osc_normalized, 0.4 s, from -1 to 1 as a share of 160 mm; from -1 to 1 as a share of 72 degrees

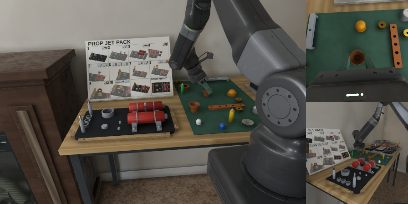R 613 -43 835, 0 -53 -85, -100 0 0, 41. Camera -235 312 1229, 89 -9 -45, -13 -99 -4

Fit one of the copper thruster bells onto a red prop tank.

[-0.120, 0.100, 0.196, 0.088, -0.005, 0.001, 0.44]
